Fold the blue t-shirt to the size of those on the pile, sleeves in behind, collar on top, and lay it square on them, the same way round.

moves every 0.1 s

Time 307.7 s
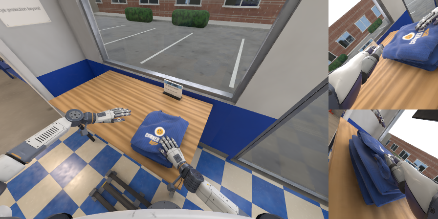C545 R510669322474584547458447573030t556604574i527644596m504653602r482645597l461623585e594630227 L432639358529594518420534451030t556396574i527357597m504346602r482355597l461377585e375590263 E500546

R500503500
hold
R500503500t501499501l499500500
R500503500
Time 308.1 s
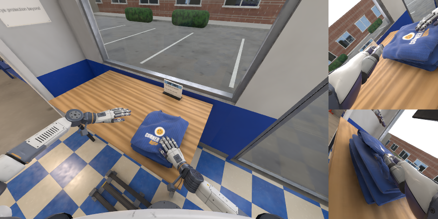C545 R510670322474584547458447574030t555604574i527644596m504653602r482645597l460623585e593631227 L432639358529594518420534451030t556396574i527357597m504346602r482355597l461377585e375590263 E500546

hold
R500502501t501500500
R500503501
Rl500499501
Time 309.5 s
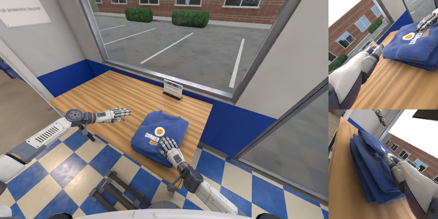C545 R510670322474585547458447574030t557603574i527643597m504653602r483645597l460623585e593631226 L432639358529594518420534451030t556396574i527357597m504346602r482355597l461377585e375590263 E500546

R500498501t499500501
R500495501
R500491500r499500500l500499501
R500486500t499500500i500500499
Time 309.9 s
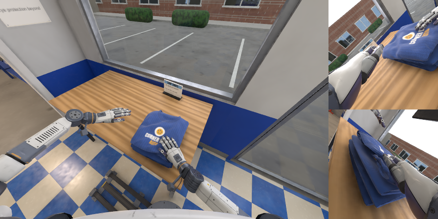C545 R510668322474585547458447574030t556603575i527643597m504653602r482645598l460622586e594630227 L432639358529594518420534451030t556396574i527357597m504346602r482355597l461377585e375590263 E500546

R500483500
R500480500499499500500l500501500
R500479500t500500499i500501500l500501499
R500479500i500500501
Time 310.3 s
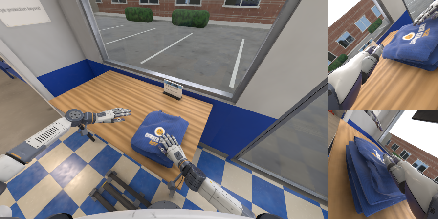C545 R510662322474585546458447574030t555603575i527644596m504653602r482645598l460623585e598629230 L432639358529594518420534451030t556396574i527357597m504346602r482355597l461377585e375590263 E500546

R500480500i500500501
R501481500l500499501
R503481501499498499500l500502497
R507483501498497498500t500501500
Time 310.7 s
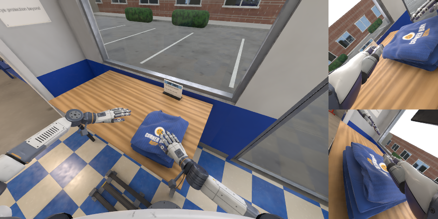C545 R511655322474585545457448574030t555604574i527644597m504653602r482645598l461620589e601628233 L432639358529594518420534451030t556396574i527357597m504346602r482355597l461377585e375590263 E500546

R512483502497497498500i500500499
R519484501496497498500
R524483501497496498500
R531483502497496498500t501499500e540469517
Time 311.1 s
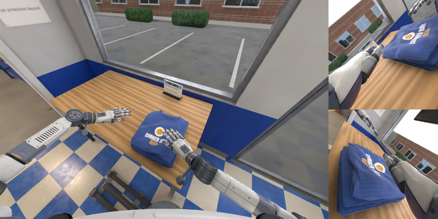C545 R518647323475588540452452573029t556604574i527644596m504653602r482645598l461621588e611622240 L432639358529594518420534451030t556396574i527357597m504346602r482355597l461377585e375590263 E500546

R535484502497496498500e542463514
R540484503497497498500t500500501i500500501e544456511
R543484503497496498500e543451507
R548485503497497498500e543443503
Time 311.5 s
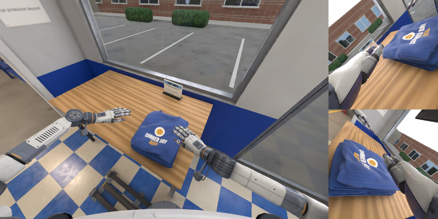C545 R533641323475590536447457573030t556604575i527644597m504653602r482645598l461621588e627606244 L432639358529594518420534451030t556396574i527357597m504346602r482355597l461377585e375590263 E500546

R551486503497496498500r501500500e540437500
R553488503497497498500i500500499e536432498
R553489503497497498500i500500499e530432496
R548490502497497498500
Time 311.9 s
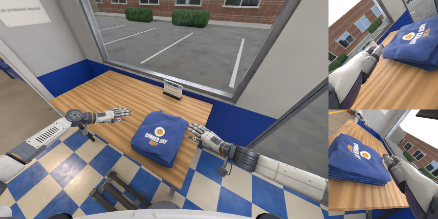C545 R550637324476592532443460572030t555604575i527643597m504653602r483645598l461621588e640582244 L432640358529594518420534451030t556396574i527357597m504346602r482355597l461377585e375590263 E500546

R541492502
R532494502498498499500
R525496501i500500501
R514497501
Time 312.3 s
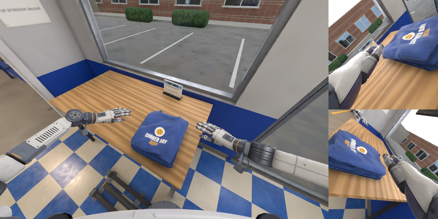C545 R565635324476593529441463571030t555604575i527644596m504653602r483645598l461621588e645565243 L432640358529594518420534451030t556396574i527357597m504346602r482355597l461377585e375590263 E500546

R506499500
hold
Ri500500499
hold
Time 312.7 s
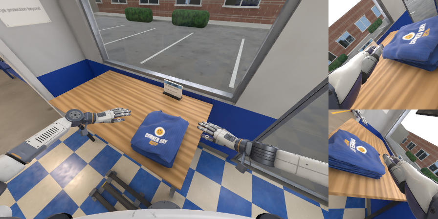C545 R565634324476593529441463572030t555604575i527643597m504653602r483645598l461621588e645563242 L432640358529594518420534451030t556396574i527357597m504346602r482355597l461377585e375590263 E500546

Ri500500499
hold
hold
Rl500499501e500496504
Rl499502497
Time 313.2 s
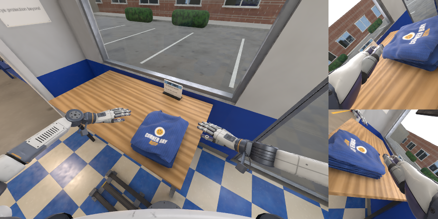C545 R565635324476593529441463572030t555604575i527643596m504653602r483645598l461621588e645563243 L432640358529594518420534451030t556396574i527357597m504346602r482355597l461377585e375590263 E500546

hold
Re500496503
R500500500500500501500 L502499501
R499499502500502503500 L503499502498499498500
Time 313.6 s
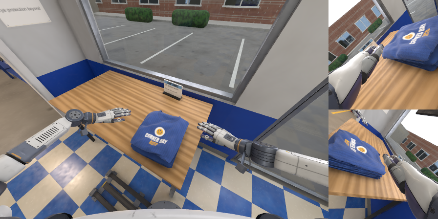C545 R565635325476593529441462572030t555604575i527643596m504653602r483645598l460621588e645562244 L432640358529594518420534451030t556396574i527357597m504346602r482355597l461377585e375590263 E500546

R498499502499503505500 L505498504497498497500
R497498504498505507500 L506497505495496495500
R497497505498506509500 L508495507494496494500
R495497506498508511500 L510495508493495492500
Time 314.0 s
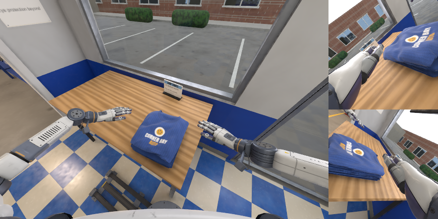C545 R564634326470591529448459575030t555604575i527643596m504653602r483645598l460621588e645564243 L434639360534593514424536446030t556396574i527357597m504346602r482355597l461377585e377591265 E500546

R494497506498509513500 L511495509492494491500
R493497507498510514500e498518494 L512495509491493490500
R494497508498511514500e496521494 L512495510490493490500
R493497508498511514500e495524492 L512495509490494490500
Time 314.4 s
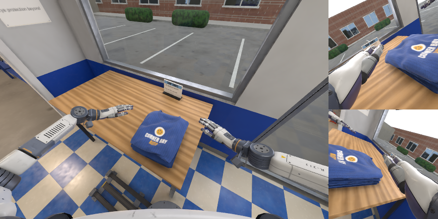C545 R561632328458586531466454582030t555604575i527643596m504653602r483645598l460621588e644570241 L439636363544589506433538436030t556396574i527357597m504346602r482355597l461377585e379593269 E500546

R493498508497511515500e493529488 L512495509490494490500
R493498507497510515500e492529487 L512496509491494490500
R494498507497510515500e491530486 L512497508490493490500
R494498507498510514500e489530488 L511497508491493490500
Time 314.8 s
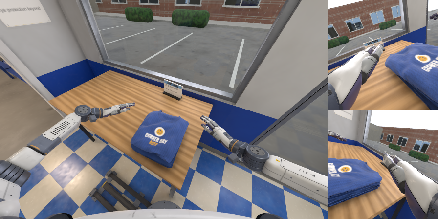C545 R558631331447578534486452587030t555604575i527643596m504653602r483645598l460621588e641580237 L444635366555583499444537426030t556396574i527357597m504346602r482355597l461377585e382595272 E500546

R493499507498511514500e488531488 L511498508490493490500
R493499507498511514500e486531488 L511498508491494490500
R492500507498510515500e484531488 L512498508490494490500
R493500507498510515500e482531488 L511498507491493490500
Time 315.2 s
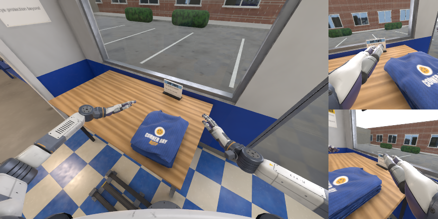C545 R556630334439568540507454589030t555604575i527643596m504653602r483645598l460621588e636592232 L449633369566575494455534417030t556396574i527357597m504346602r482355597l461377585e385597275 E500546

R492500507498510515500e480531489 L511499507491493490500
R492500506498510514500e479531489 L511500506491493490500
R492500507497510514500e477531489 L511500507490494490500
R492500507497511514500e475531489 L511500506490494489500
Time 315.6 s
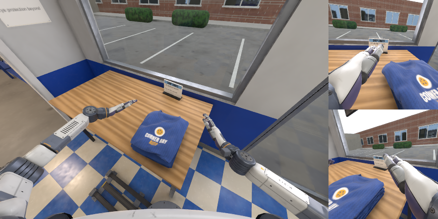C545 R553630337433558546525459588030t555604575i527643596m504653602r483645598l460621588e628603228 L453633371575566492465529411030t556396574i527357597m504346602r482355597l461377585e387599276 E500546

R492500507497511515500e473530489 L511499507490493489500
R492501506498511515500e471529490 L510500506491493490500
R492501506498510515500e469529490 L511500505491493490500
R491501507498510514500 L511501505490494490500
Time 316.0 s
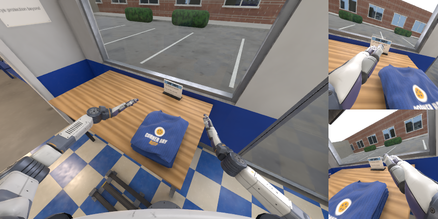C545 R549630340429545555546470584030t555604575i527643596m504653602r483645598l460621588e618614225 L458632374585553491478520405030t556396574i527357597m504346602r482355597l461377585e389602277 E500546

R491500507498510514500 L511501505490494490500
R491500507498510514500 L511501505490494490500
R491501506497511515500 L511502504491493490500
R491501506497511514500 L510501504491493490500
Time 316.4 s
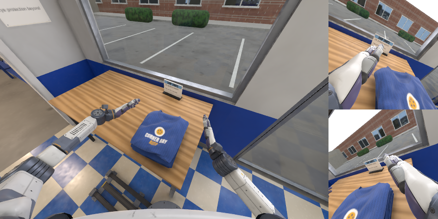C545 R546629343430533563561483577030t555604575i527643596m504653602r483645598l460621588e604624221 L462632375591540492488510401030t556396574i527357597m504346602r482355597l461377585e392604278 E500546

R491501506497511514500 L510501504491493490500
R491501507498510514500 L510501504490493490500
R491502507498510515500e457515496 L511502503490494490500
R491502507498510515500 L511501504490493490500
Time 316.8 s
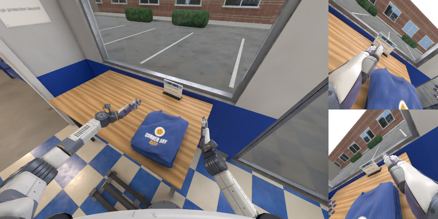C545 R543629345433524570572496570030t555604575i527643596m504653602r483645598l460621588e588631219 L466632377596529496496500400030t556396574i527357597m504346602r482355597l461377585e394606278 E500546

R490501507498511515500e459511499 L511501503490493490500
R490501507497510514500e464509502 L510502503491493490500
R490501507498508512500e473507505 L510502503492495491500
R491502507498506509500e480505506 L510503503494496494500
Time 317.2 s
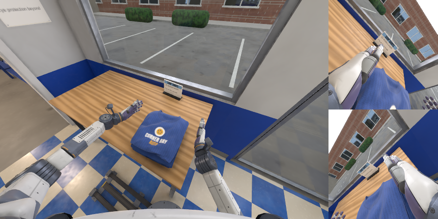C545 R540629349440513579580514559030t555604575i527643596m504653602r483645598l460621588e575635220 L470632378599514502504486401030t556396574i527357597m504346602r482355597l461377585e396608277 E500546

R491505508499504505500e489504508 L510505503497498497500
R491509508e492502508 L510508503
R491513508e491502506 L510513503
R491517507e486502504 L510516502
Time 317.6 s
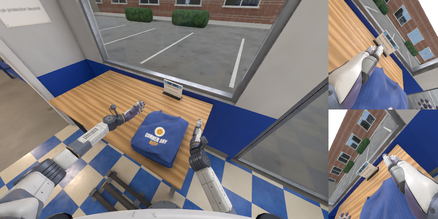C545 R536632352442511581581518556030t555604575i527643596m504653602r483645598l460621588e570636222 L474635380599512504506483402030t556396574i527357597m504346602r482355597l461377585e399610278 E500546

R492518507e485502503 L509518502
R492518507e484502502 L508518501
R493516506e485501502 L507516501
R494514505e487501502 L506514501
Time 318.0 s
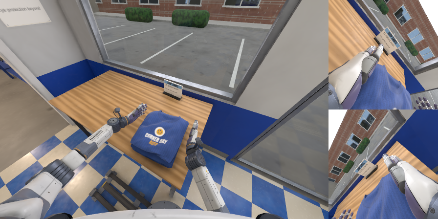C545 R533639354442511581581518556030t555604575i527643596m504653602r483645598l460621588e564637223 L477641380599512504506483402030t556396574i527357597m504346602r482355597l461377585e404614279 E500546

R496511504e490501502 L505510501
R497508503e492501501 L504508501
R498505501e495500501
L501502500
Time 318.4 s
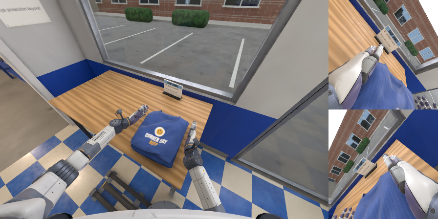C545 R532642355442511581581518556030t555604575i527643596m504653602r483645598l460621588e561637224 L479644380599512504506483402030t556396574i527357597m504346602r482355597l461377585e407615279 E500546

hold
R500500500
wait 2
R499500501 L501500499
R498499501 L502500499
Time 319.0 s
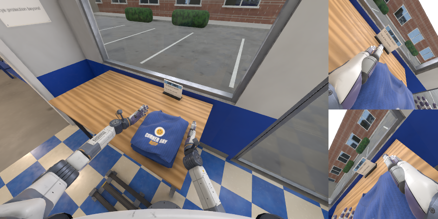C545 R532643355442511581581518556030t555604575i527643596m504653602r483645598l460621588e561637224 L479644380599512504506483402030t556396574i527357597m504346602r482355597l461377585e407616279 E500546

R497499502 L504500498
R497500502 L505500498499500499500
R496500502 L507500497
R496500502 L507500497
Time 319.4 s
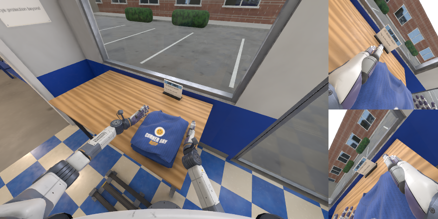C545 R530643356442511581581518556030t555604575i527643596m504653602r483645598l460621588e560637225 L481644379599511504506482402030t556396574i527357597m504346602r482355597l461377585e407616279 E500546

R496500502 L506499497
R496500502 L505500497
R496500502 L505500497
R496499502 L506500497
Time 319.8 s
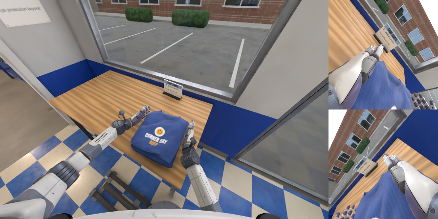C545 R529642357442511581581518556030t555604575i527643596m504653602r483645598l460621588e558637225 L483644378599511504506482402030t556396574i527357597m504346602r482355597l461377585e407616278 E500546

R496500502 L506499497
R496499503 L506499497
R496500503 L505500497
R496499502 L505499498
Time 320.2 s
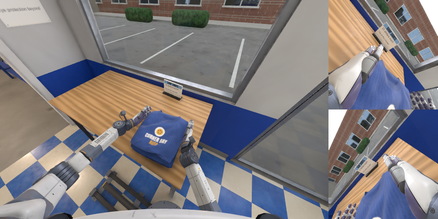C545 R527642358442511581581518556030t555604575i527643596m504653602r483645598l460621588e557637227 L485644377599511504506482402030t556396574i527357597m504346602r482355597l461377585e407617278 E500546

R496499502e500501503 L505498498
R496499502e504501504 L506497497
R497499502e507501506 L505496497
R497499501e506501505 L505496498
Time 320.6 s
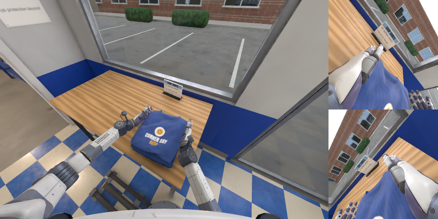C545 R526642359442511581581518556030t555604575i527643596m504653602r483645598l460621588e558637228 L487643376599511504506482402030t556396574i527357597m504346602r482355597l461377585e407616278 E500546

R497498502e503501504 L505496498
R496498502e500500503 L505496498l499500501
Re498500502 L503497498
R497499501 L502498499
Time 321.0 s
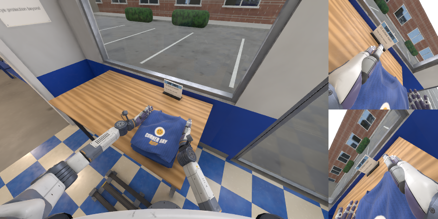C545 R525641359442511581581518556030t555604575i527643596m504653602r483645598l460621588e558637229 L488642376599511504506482402030t556396574i527357597m504346602r482355597l460376584e406616278 E500546

R499500500e499500501 L502499499l500501501
Ll500501500
hold
Ll500501501
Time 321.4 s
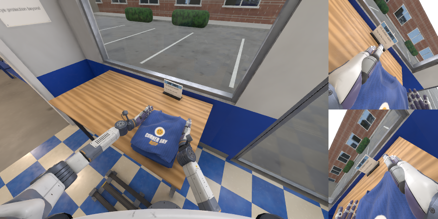C545 R524641359442511581581518556030t555604575i527643596m504653602r483645598l460621588e558637229 L489641375599511504506482402030t556396574i527357597m504346602r482355597l460377584e406616278 E500546

hold
Ll500502502
Ll500502502
R499500501501501500500 L502500499
L504499498499499500500l500501502
R498499501 L505499498
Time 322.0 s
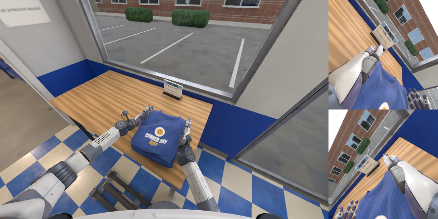C545 R524641359443511581582517555030t555604575i527643596m504653602r483645598l460621588e556637229 L489641375599511504506482402030t556396574i527357597m504346602r482355597l460377584e406616278 E500546

R498499501500501500500e499500502 L505499498500499499500
Re501501503 L505500498500499499500l500503503
R499500501500502500500e502501503 L505500498
hold
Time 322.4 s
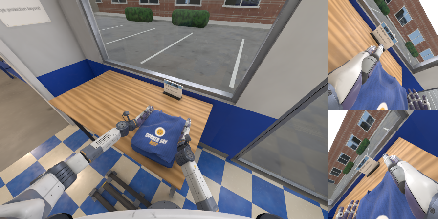C545 R524641360444511582582517554030t555604575i527643596m504653602r483645598l460621588e557637230 L491641375599511506508482402030t556396574i527357597m504346602r482355597l461377585e406616278 E500546

hold
Ll499502503
R500500500
Ll499503503
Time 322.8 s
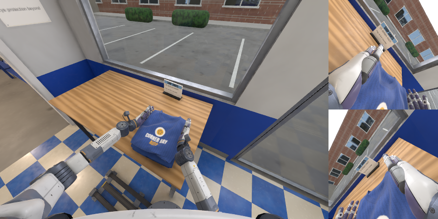C545 R524641360445511583583517553030t555604575i527643596m504653602r483645598l460621588e557638230 L491641375599511506508483402030t556396574i527357597m504346602r482355597l461376585e406616278 E500546

hold
Ll498503502
Ll498502502
hold
Ll498502502
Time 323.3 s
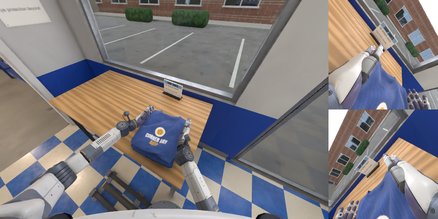C545 R524641360445511583583517553030t555604575i527643596m504653602r483645598l460621588e557638230 L491641375599511506508483402030t556396574i527357597m504346602r482355597l461377585e406616278 E500546

R501500500 L500500500
R502500500 L499501501
R504500499 L497501502
R505500498 L495501503l498502502
R507500497 L493500504l497501501
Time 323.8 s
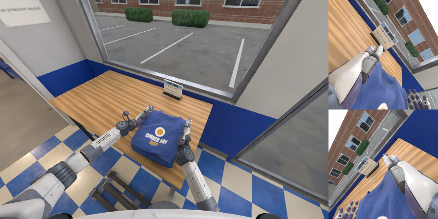C545 R525641360445511582583517553030t555604575i527643596m504653602r483645598l460621588e558638230 L490641375599511506507482402030t556396574i527357597m504346602r482355597l460379587e406616278 E500546

R508500497500499500500 L491500505e497496502
R509500497 L489500506l499500499
R510499496 L488500506l501499499
R510499495 L487499506l502498498
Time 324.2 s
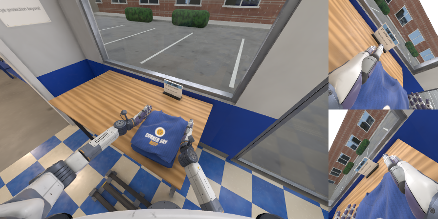C545 R528641358444511582582517554030t555604575i527643596m504653602r483645598l460621588e561637228 L486641377599511505507482402030t556396574i527357597m504346602r482355597l459379586e405615278 E500546

R510498494 L487499506
R510499494499500501500 L486499506
R511499494 L487499506
R511499494500499500500 L486499506
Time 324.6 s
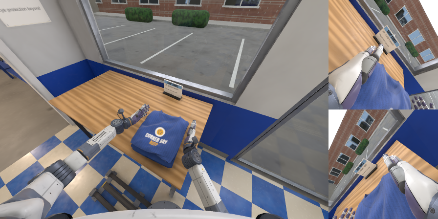C545 R532640356444511582582518554030t555604575i527643596m504653602r483645598l460621588e565637226 L481641379599511505507482402030t556396574i527357597m504346602r482355597l460377585e405614279 E500546

R511497494 L486498506
R511496493501499500500e517498494 L485497505501500499500
R511495493501498500500e518497494 L485496504
R511492492e519496493 L484494502501499499500
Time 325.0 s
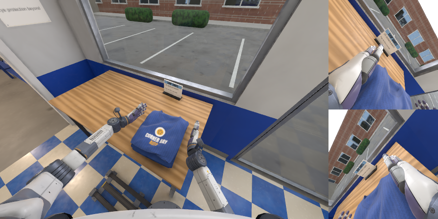C545 R535639354443511581582517555030t555604575i527643596m504653602r483645598l460621588e570636224 L477640381599510506507482402030t556396574i527357597m504346602r482355597l460377585e404614279 E500546

R511489491502498500500e518496493 L484491502
R510487490502498499500e519496493 L483490500501499500500
R511486489 L482488499
R510484489501498499500 L481486498502499499500
